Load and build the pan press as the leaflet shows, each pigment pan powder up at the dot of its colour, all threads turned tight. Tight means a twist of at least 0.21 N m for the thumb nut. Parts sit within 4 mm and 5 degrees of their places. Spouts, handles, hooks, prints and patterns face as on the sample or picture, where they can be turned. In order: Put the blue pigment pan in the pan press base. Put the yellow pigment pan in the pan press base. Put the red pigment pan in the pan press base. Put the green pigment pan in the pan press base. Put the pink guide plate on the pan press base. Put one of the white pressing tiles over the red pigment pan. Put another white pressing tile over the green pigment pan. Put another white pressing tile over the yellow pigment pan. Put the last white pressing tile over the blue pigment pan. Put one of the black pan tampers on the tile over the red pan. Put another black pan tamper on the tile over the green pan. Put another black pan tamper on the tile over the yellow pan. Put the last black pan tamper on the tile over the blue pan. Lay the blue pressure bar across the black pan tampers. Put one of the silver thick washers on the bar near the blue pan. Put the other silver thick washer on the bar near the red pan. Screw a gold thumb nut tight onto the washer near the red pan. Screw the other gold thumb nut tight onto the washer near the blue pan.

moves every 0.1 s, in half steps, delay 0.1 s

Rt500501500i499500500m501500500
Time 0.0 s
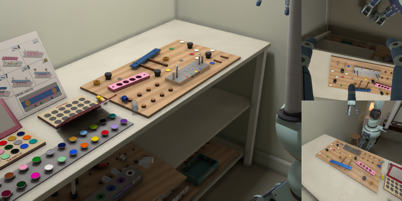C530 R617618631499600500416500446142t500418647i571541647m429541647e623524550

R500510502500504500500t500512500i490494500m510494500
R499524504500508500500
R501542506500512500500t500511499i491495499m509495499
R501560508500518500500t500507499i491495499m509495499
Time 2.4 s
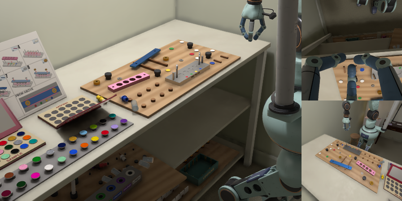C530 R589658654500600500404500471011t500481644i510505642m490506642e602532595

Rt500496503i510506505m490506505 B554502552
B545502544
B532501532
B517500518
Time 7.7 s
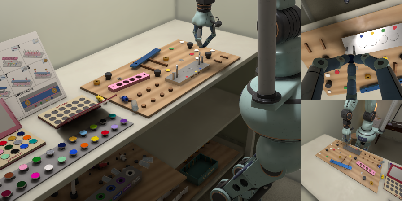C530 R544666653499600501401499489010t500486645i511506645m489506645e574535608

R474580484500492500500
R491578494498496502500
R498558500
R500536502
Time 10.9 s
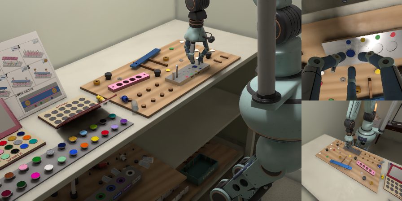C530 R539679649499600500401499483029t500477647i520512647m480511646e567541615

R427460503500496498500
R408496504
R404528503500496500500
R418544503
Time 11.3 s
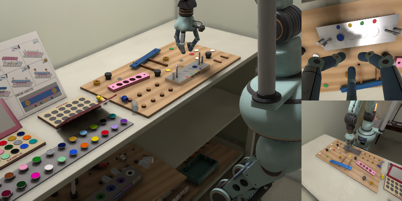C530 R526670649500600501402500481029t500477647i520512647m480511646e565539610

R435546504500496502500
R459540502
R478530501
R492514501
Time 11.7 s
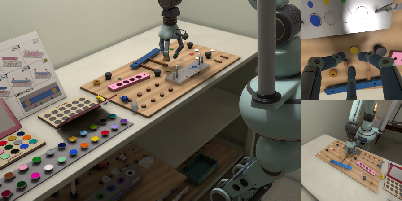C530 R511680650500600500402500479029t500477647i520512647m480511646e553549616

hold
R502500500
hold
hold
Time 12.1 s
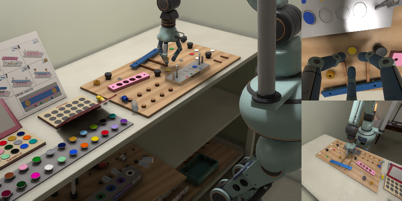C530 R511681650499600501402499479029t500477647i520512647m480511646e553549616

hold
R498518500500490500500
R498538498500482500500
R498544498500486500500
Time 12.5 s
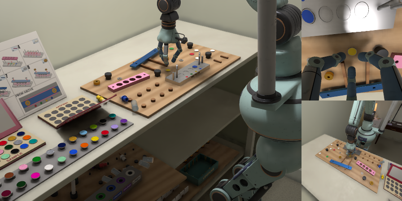C530 R511685650499600500404499472029t500477647i520512647m480511646e551552617

R498538500
R500528500
R500518500
hold
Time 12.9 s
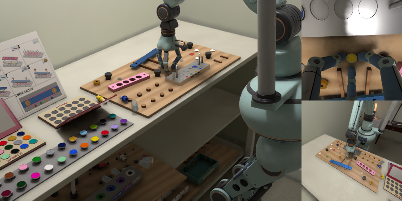C530 R510692649499600501405499470029t500477647i520512647m480511646e548556619

hold
R500502500t500507500i495497500m505497500
Rt500505499i497498499m503498499
Rt500510496i489493495m511494495
Rt500515493i482489490m518490490
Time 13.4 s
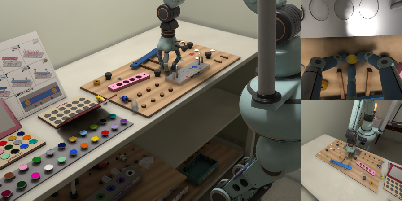C530 R511692650499600501405499470022t500482647i516510646m483509646e548556619

Rt500515492i481489489m519489489
Rt500511495m515492492
Ri485492491
Rm515492491
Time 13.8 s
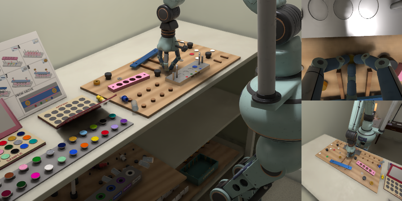C530 R511692649499600501405499470011t500486644i511507644m488507644e548556619

hold
hold
R504488499
R511474496
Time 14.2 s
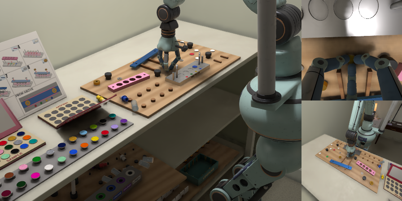C530 R511692649499600501405499470011t500486645i511507644m489507644e548555619

R528462490500498500500
R545460487
R562468481498496500500
R572478477
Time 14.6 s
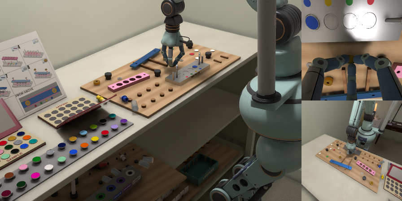C530 R518684647499600501405499469011t500486645i511507644m489507644e556547615

R572494477500498500500
R562506479500498498500
R538514488500498498500
R519516495
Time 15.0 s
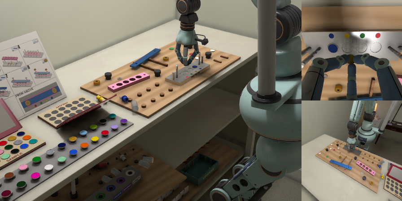C530 R531683643499600500406499467011t500486645i511507644m489507644e561543614

hold
R502502498
hold
hold
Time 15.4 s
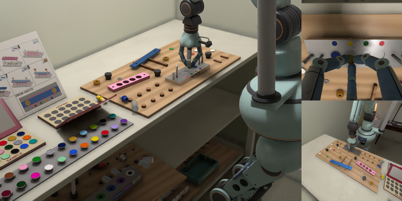C530 R534685643499600501406500467011t500486645i511507644m489507644e561544615

R500508500
R502514500
R502514500
R500512500
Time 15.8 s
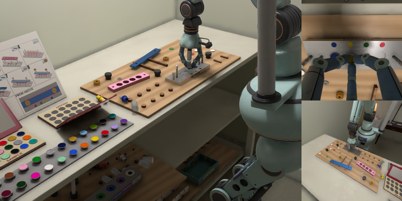C530 R534686642499600500406500467011t500486645i511507644m489507644e560544616

hold
hold
hold
Rt500510494i488493492m512492492
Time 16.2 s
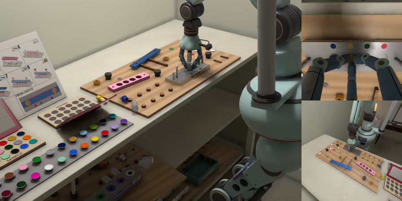C530 R534688642499600501406500467011t500486645i511507644m489507644e559545616

Rt500503498i496497498m504497497
R500498500t500495501i505503502m495502501
R500496500t500492502i509505503m492505503
Rt500491502i510506503m490506503
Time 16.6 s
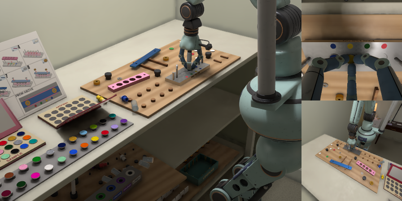C530 R534688642499600501406500467013t500484645i512507644m488507644e559545616

R500498500t500495501i506503502m494504502
hold
hold
hold
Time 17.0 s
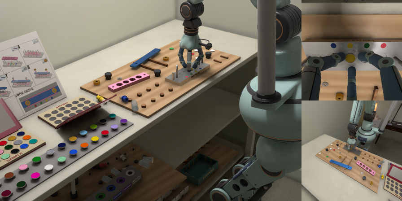C530 R534687642499600501406500467030t500477647i520511647m480512647e560545616

R502484500
R502464502
R502446512500498500500
R506438525
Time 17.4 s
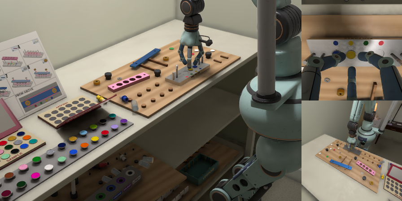C530 R534682643499600501406500466030t500477647i520511647m480512647e562543614

R508442552500498500500
R510454575
R514474589500498500500
R516492594500498500500
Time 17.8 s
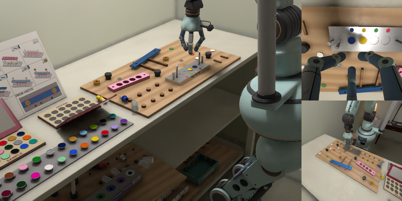C530 R536670658499600500406499465030t500477647i520511647m480512647e569539614

R515508596500498500500
R513516595500498500500
R514524593
R514530589502498498500
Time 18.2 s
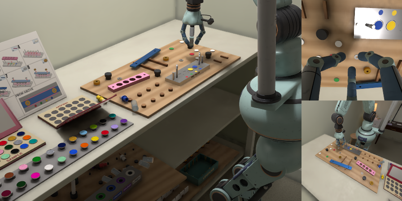C530 R539673678499600499407499463030t500477647i520511647m480512647e568547626

R514534579
R510532562502498500500
R506528541
R502520523
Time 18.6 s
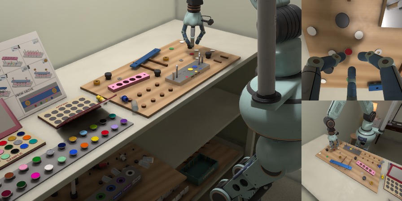C530 R541680692499600500407499462030t500477647i520511647m480512647e567556636

R501510508
hold
hold
R500500500500498500500
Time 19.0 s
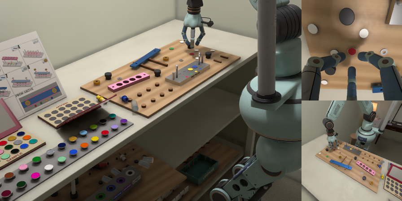C530 R541682693499600500407499462030t500477647i520511647m480512647e567557637

hold
hold
R498518500
R498536500
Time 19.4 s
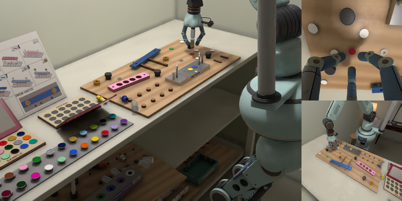C530 R541683693499600500408499461030t500477647i520511647m480512647e567558638

R498544502
R498538502
R500528500
R500518500
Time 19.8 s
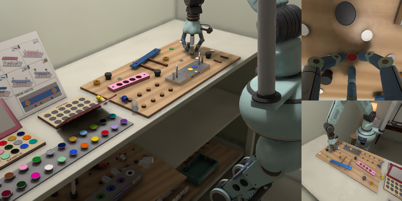C530 R541691694499600500408499461030t500477647i520511647m480512647e565563641

R500508500
hold
hold
Rt500511500i490495500m510494500
Rt500504499i494497498m505497498
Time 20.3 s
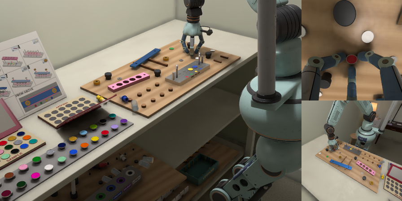C530 R541692694499600500408499461029t500477647i520511647m480512647e565563641

Rt500510496i486492494m513492494
Rt500515492i479488487m519489488
Rt500514494i483491491m516491491
Ri484492492m515492492
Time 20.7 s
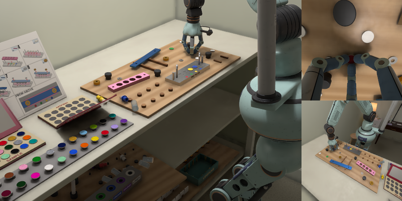C530 R541692694499600500408499461011t500486644i512506644m489506644e565563641

R500502500t500512494i483491490m516491490
Rt500513493i483490489m517490489
hold
hold
R496490487
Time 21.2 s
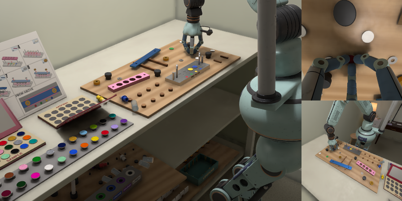C530 R541692694499600500408500461010t500487645i511507645m489507645e565563641

R493478470500498500500
R486470449
R479468430500496500500
R475466413500494500500
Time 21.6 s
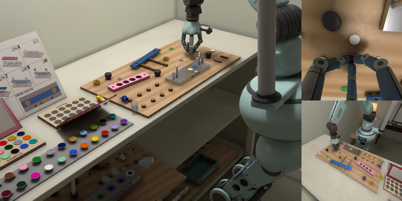C530 R539687685499600501408500460010t500487645i511507645m489507645e565558637

R473466405500494500500
R471470400498496500500
R470474398498496500500
R470480398498494500500
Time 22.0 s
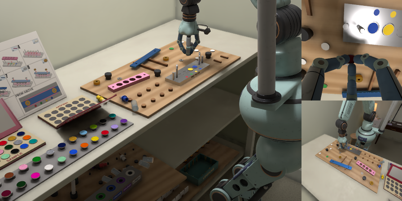C530 R532680662499600501410500456010t500487645i511507645m489507645e563546621

R470484398498494500500
R470492398498494500500
R469502400500494500500
R475518413
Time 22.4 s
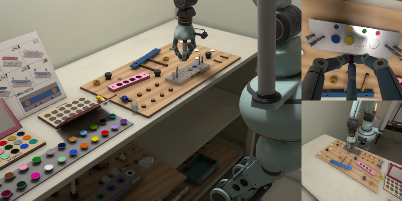C530 R526678640499600501412500452010t500487645i511507645m489507645e561541609

R480530432498496502500
R488534462
R494530485498498500500
R499516496
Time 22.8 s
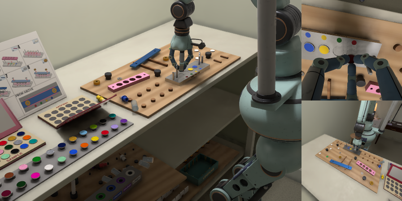C530 R523684630499600501413500451010t500487645i511507645m489507645e556543608

hold
R500500500
hold
R500502500
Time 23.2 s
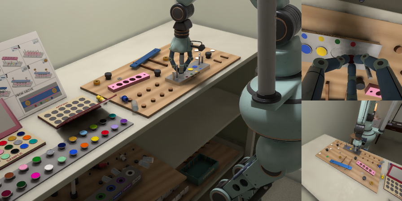C530 R523685630499600500413500451010t500487645i511507645m489507645e555544608

R500506500
R502512498
R502514498
R500512500
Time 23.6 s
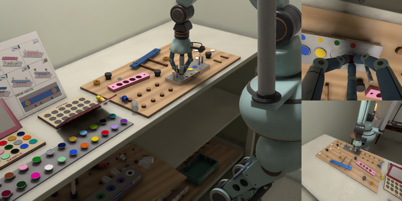C530 R523687629499600500413500451010t500487645i511507645m489507645e554545609

hold
hold
hold
Rt500511494i485491490m515491490
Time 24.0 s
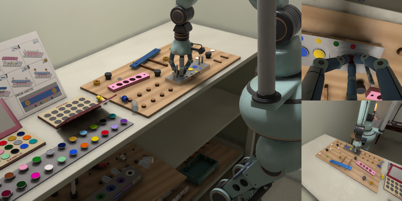C530 R523688629499600500413500451010t500487645i511507645m489507645e554545610

R500498500t500504498i494496496m506496496
Rt500495500i505502500m496502500
R500498500t500491502i508505502m492504502
R500498500t500491502i510506502m491506502
Ri506504502m494504502
